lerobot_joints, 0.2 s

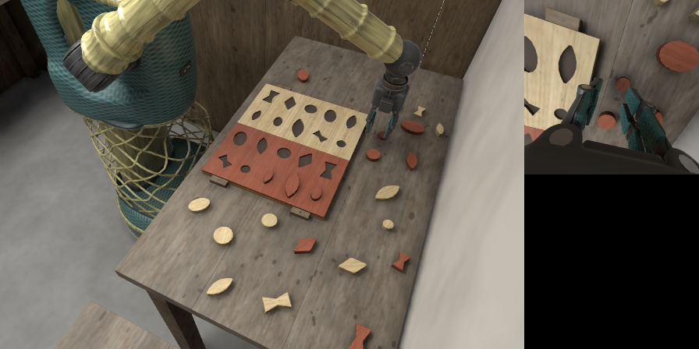R joints 134 -10 21 79 -10 -55 115, 830 70 56, 0 0 -100, 100 4 0, 41. Torso joints 476. Base. Camera 906 -813 852, -29 55 -78, 88 47 0
{"j1.pos": 134.1, "j2.pos": -10.4, "j3.pos": 20.8, "j4.pos": 79.1, "j5.pos": -9.8, "j6.pos": -55.2, "j7.pos": 115.0, "grip.pos": 37, "t1.pos": 475.9, "forward.pos": 0.0, "left.pos": 0.0, "turn_left.pos": 0.0}

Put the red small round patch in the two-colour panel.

{"j1.pos": 132.4, "j2.pos": -11.6, "j3.pos": 20.7, "j4.pos": 76.3, "j5.pos": -9.5, "j6.pos": -55.6, "j7.pos": 115.3, "grip.pos": 37, "t1.pos": 476.0, "forward.pos": 0.2, "left.pos": 0.0, "turn_left.pos": 0.0}
